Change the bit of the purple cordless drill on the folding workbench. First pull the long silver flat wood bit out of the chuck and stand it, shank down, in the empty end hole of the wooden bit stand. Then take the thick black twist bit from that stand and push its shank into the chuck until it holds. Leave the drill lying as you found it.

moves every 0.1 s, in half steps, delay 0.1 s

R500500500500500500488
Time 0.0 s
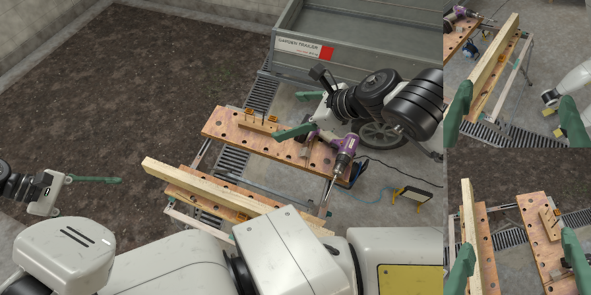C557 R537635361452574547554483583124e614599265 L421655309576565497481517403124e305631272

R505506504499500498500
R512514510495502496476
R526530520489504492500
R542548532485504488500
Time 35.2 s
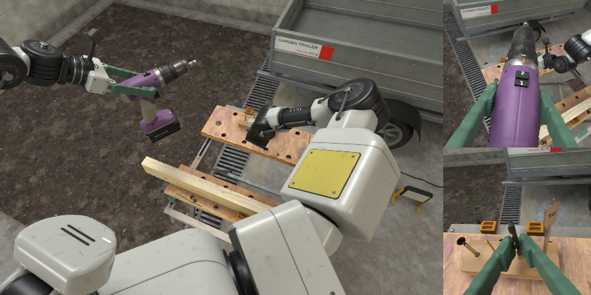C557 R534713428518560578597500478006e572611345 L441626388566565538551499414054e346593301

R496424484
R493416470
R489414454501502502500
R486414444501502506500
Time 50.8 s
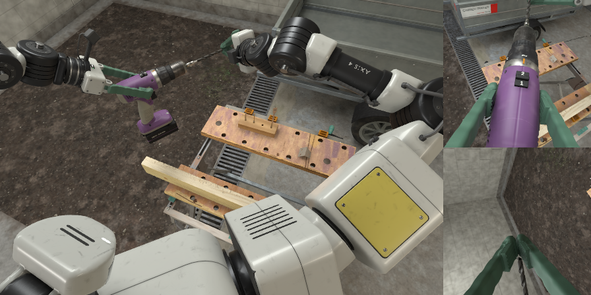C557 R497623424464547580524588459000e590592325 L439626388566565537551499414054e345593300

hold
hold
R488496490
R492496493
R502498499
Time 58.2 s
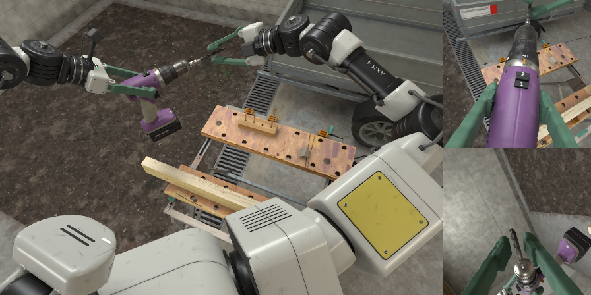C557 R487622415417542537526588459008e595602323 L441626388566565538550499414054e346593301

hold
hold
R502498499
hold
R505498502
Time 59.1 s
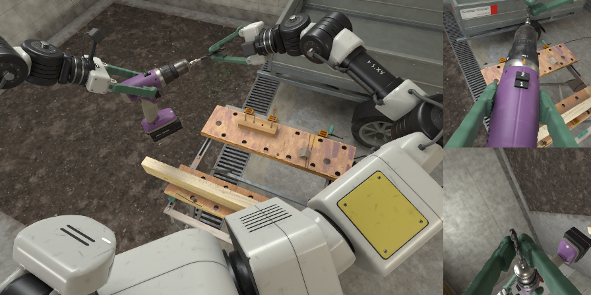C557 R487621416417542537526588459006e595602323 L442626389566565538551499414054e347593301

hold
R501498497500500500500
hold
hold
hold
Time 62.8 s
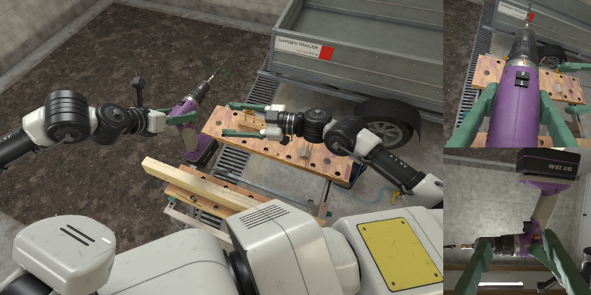C557 R495658374407519531471514405075e613634286 L467650378550560562586476455054e358611309

R477562451458508524500 L539526479493480490500
R480550458467506520500 L530518484496484493500
R487534471480504513500 L519510488497488495500
R493520483488502507500 L509500491497494495500
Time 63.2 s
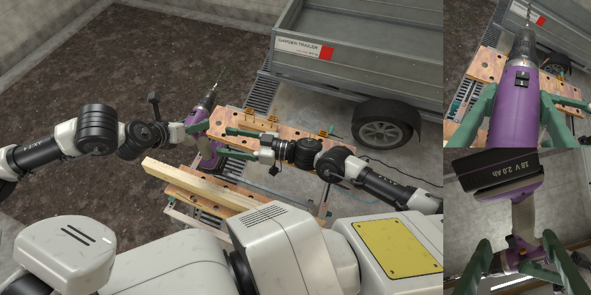C557 R491669365406513532467485407075e613636284 L474655375544561566590470468054e367613311

hold
R498500496
L498492496
L500492496503500496500
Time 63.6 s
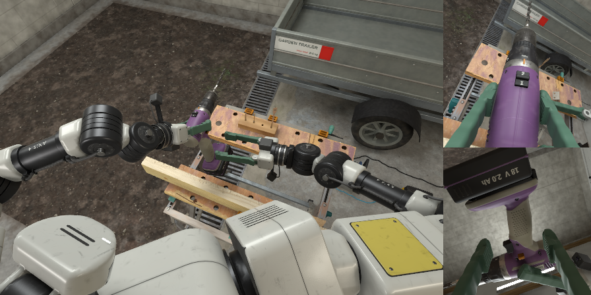C557 R491670365406513532466483407075e613637284 L475656375544562565590469469054e368613311

hold
L498492496
hold
hold
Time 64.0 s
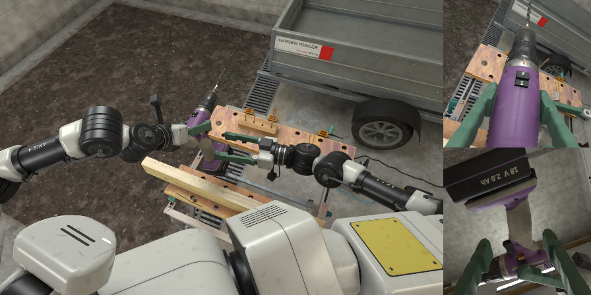C557 R491670365406513532467483407075e613636284 L475656375544561566590469469054e368613311

L498492496
L496492497
hold
hold
hold
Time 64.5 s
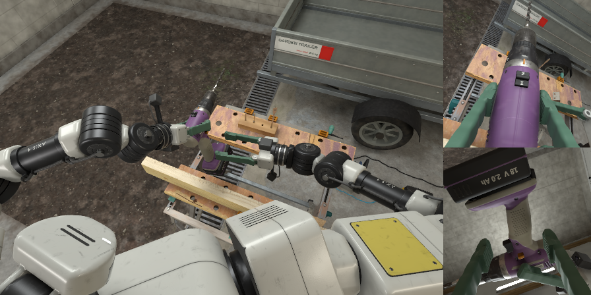C557 R491670365406513532467483407075e613636284 L474656375544561566590469469054e367613311

R491502500501502502494
R477504503499502503493
R460506505497502504500
R450508508498504505500
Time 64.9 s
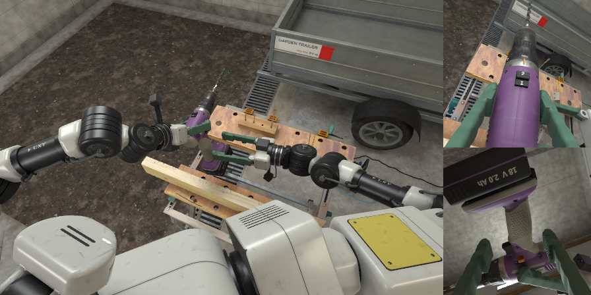C557 R486671365406511532466481408068e612634291 L474656375544561566590469469054e367613311

R447508512e467426613
R448506514499504503500e452430618
R454506511499502503500e452454598
R461502507e459476569
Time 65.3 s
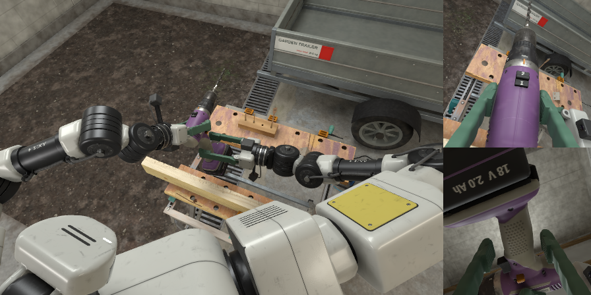C557 R475673368406509534465480409068e603620314 L474656375544561566590469469054e367614311

R473500505 L500488496
R486500503
R494500501
hold
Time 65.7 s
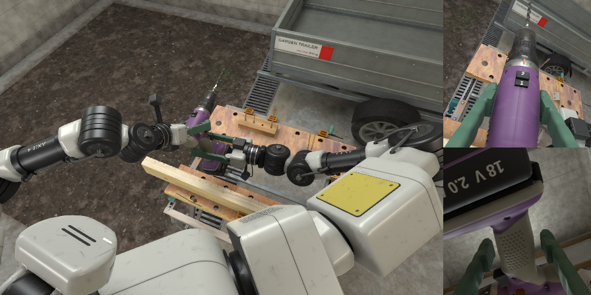C557 R471673370406509534465480409068e598619321 L474656375544561566590469469054e367614311

hold
R499498498500500500460
R499498498500500500460
R501498497500500500460
R501498497500500500460
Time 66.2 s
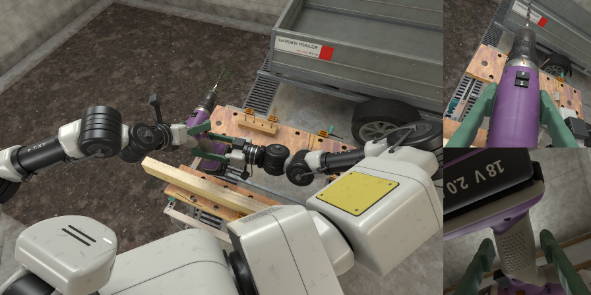C557 R471673370406509534465480409062e598618321 L474656375544561566590469468054e367614311

R498498496500500500460
R498500496500500500460
R498498496500500500490 L499492498
R501498497500500500490
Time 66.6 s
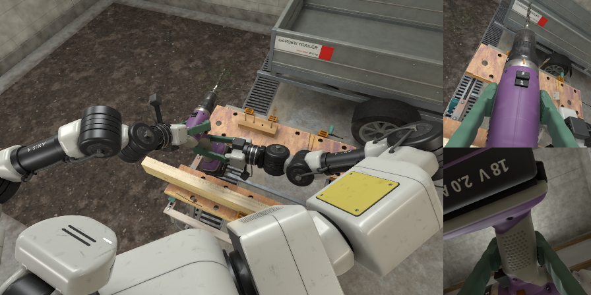C557 R471673370407509534464479409039e598619321 L474656375544561566590469468054e367614311

R501498497502500499490
hold
hold
R498500496
hold
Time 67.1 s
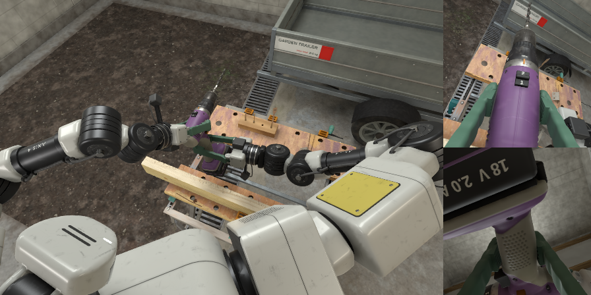C557 R471673370407509534464480409039e599618321 L474656375544561566590469468054e367614311

hold
L500498500500498500530
hold
R499498498502500499500
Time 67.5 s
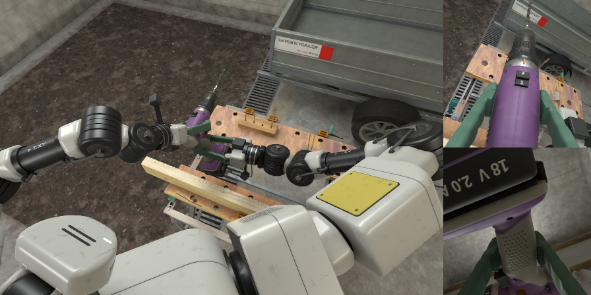C557 R471674370406509534465479409039e598619321 L474656375544561566590469469058e368613311

hold
R497486499
hold
L500500496
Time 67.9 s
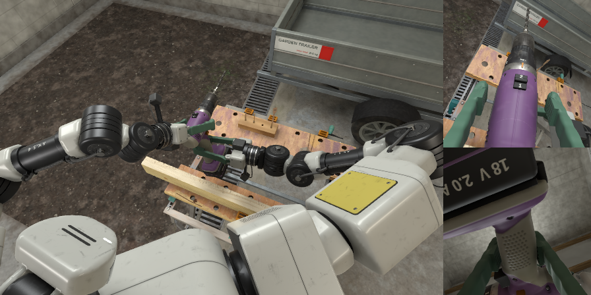C557 R471674370406509534465479409039e598619321 L474656375544561566590469469084e368613311

L495494491
L489486483
L478472466
R502494499 L470458452e471466493
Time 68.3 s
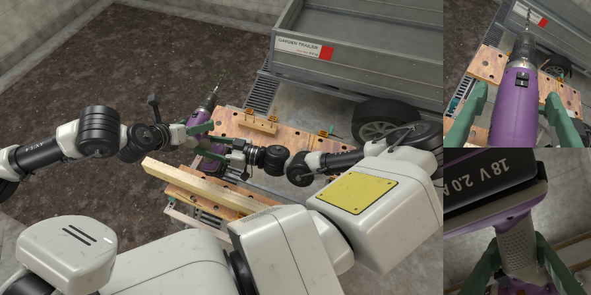C557 R471674370406509534465479409039e598619321 L473654373544561566590469469084e365611311

R509494500508496494500 L468452447e472458490
R520496503512490489500 L469456451e476460488
R536498508518484483500e536506449 L477470465e480464488
R549498512525480478500 L487482480
